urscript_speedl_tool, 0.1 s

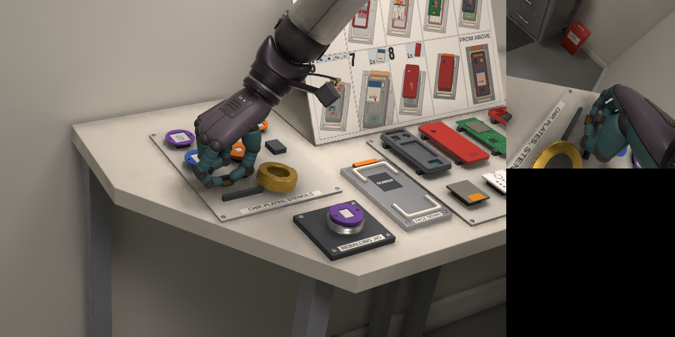R 11 595 912, -3 100 0, -82 -3 -57, 5, tips 18 32 106, 18 61 107, 6 44 65, -10 41 58, -21 41 52. Base. Camera 608, 5 53 85, 100 -9 0

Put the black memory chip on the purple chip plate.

speedl(in_tool([0.025, -0.021, -0.054, -0.17, -0.39, 0.57]), a=5)
rq_move(255)
set_thumb([0.000, 0.000, 0.000])
set_index([0.000, 0.000, 0.000])
set_middle([0.000, 0.000, 0.000])
set_ring([0.000, 0.000, 0.000])
set_little([0.000, 0.000, 0.000])
set_base([0.000, 0.000, 0.00])
